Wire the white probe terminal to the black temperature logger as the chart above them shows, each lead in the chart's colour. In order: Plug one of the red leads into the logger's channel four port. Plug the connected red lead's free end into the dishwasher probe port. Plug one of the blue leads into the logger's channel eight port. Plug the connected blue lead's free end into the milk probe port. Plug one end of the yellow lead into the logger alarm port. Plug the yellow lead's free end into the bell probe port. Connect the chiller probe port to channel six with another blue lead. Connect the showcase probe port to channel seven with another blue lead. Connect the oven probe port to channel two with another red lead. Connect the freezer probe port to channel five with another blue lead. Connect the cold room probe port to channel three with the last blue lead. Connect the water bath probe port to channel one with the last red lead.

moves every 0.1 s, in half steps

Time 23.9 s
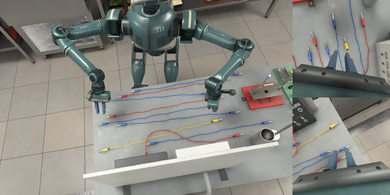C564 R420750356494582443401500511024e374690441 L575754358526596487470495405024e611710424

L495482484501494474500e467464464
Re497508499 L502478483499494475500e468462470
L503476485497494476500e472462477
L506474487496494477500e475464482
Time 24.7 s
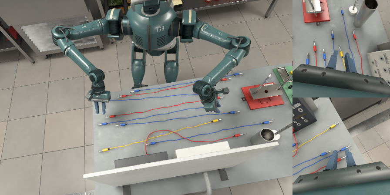C564 R420750356494582443401500511024e374690441 L577744354554583488478500403024e600696415

L502490496499498494500
hold
L502498499499500498500
hold
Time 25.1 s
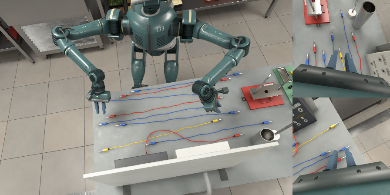C564 R420750356494582443401500511024e374690441 L577743353556582487478500402024e599695414

hold
hold
L512514486498494501500
L528528469497488499500
L544540456496484500500
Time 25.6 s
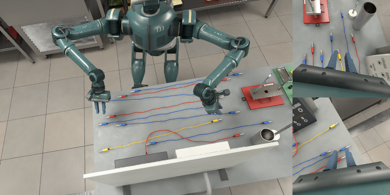C564 R420750356494582443401500511024e374690441 L580746350556582489483499402024e599697413

L550546447494480501500
L556550442491478501500
L555552440491478501500
L555550440492480498500
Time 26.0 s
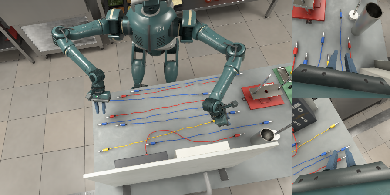C564 R420750356494582443401500511024e374690441 L591756339557582494498494400024e594702408

L554548443492480498500
L545542450493482500500
L535532461493486500500
L519518477
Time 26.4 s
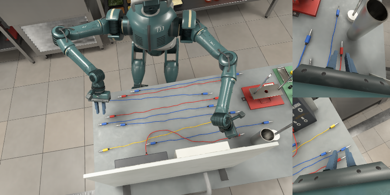C564 R420750356494582443401500511024e374690441 L601765329558581499512490401024e586709402

hold
L501500497
hold
hold
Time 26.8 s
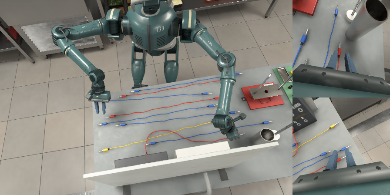C564 R420750356494582443401500511024e374690441 L602766327558581498512489401024e585709401

L514530501500496500500
L529556502500492500500
L527560503
L513542502
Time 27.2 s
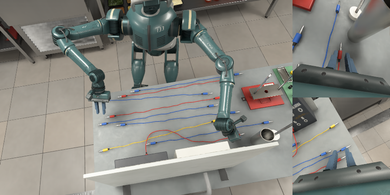C564 R420750356494582443401500511024e374690441 L606775328558581500516489402024e584714401

L503522501
L500508500
L500506500
L500506500500500500477
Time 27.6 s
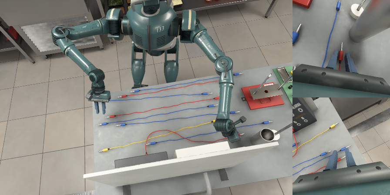C564 R420750356494582443401500511024e374690441 L606777328559581500515489402024e584716401

hold
hold
hold
hold
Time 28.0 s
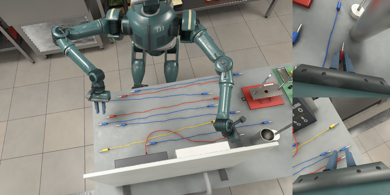C564 R420750356494582443401500511024e374690441 L606777328559581500516489402013e584716401

hold
L494486501498504501500
L481464504498512501500
L466446509501522502500
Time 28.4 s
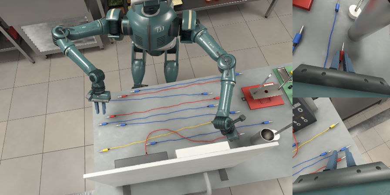C564 R420750356494582443401500511024e374690441 L604772329558581496510488401013e587713402

L449444509503530501500
L440460505504534500500
L435478504504536500500e511474510
L434490502504536500500
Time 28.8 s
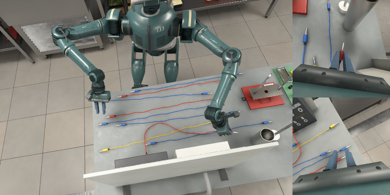C564 R420751356494582443401500511024e374690441 L591765330556581483484491402013e591706406

L433492500503536501500
L431492501503538501500
L432492503504536500500
L433492500504536500500
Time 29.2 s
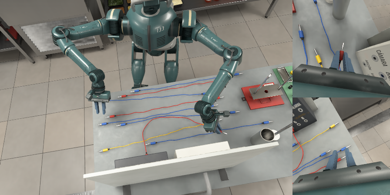C564 R420750356494582443401500511024e374690441 L577763330550581471459493409013e592704406

L433492500504536500500
L431492501502538499500
L429492502502538499500
L429492502503538498500
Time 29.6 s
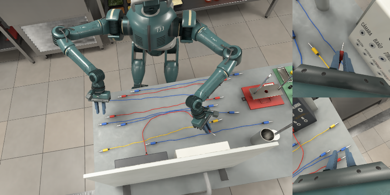C564 R420750356494582443401500511024e374690441 L562761330542582460436495424013e591702406

L432490503503536498500
L432490503502536499500
L432492503502536499500
L432492503503536498500
